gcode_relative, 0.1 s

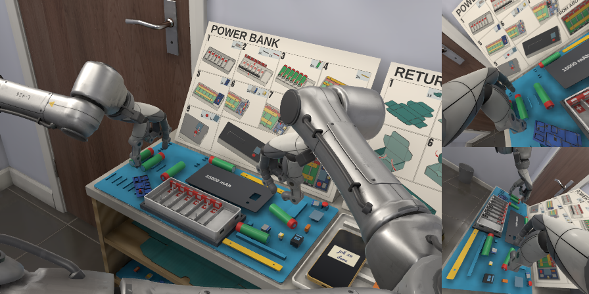R 651 -154 83, 0 0 -100, 21 98 0, 5, tips 17 36 122, 19 66 124, 7 47 80, -11 44 72. L 649 177 39, 1 0 -100, -99 -10 -1, 48, tips 11 -7 134, 16 -95 135, 6 -48 80, -11 -43 71. Base. Camera 65 -489 604, 66 53 -53, 63 -78 0

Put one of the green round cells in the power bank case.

T1 G91 G1 X0.0 Y0.0 Z0.0 A0.0 B0.0 C0.0 S4.4
T2 G91 G1 X0.1 Y-0.7 Z-3.0 A0.0 B0.0 C0.0 S48.2
